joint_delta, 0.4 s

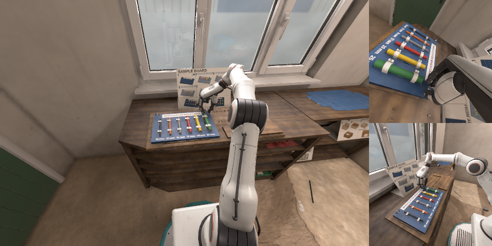R joints 20 41 56 2 108 -135, 700 -92 65, -1 0 -100, 21 98 -1, 17, tips 20 47 177, 30 85 178, 6 86 177, -14 57 94, -30 56 85. Torso joints 284. Base. Head -7 42. Camera 25 145 578, 74 -9 -67, -12 -99 0

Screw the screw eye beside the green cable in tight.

R500501499500501501483t501511499i501500500m500493498r500500500l501500500 B500500500 E500500
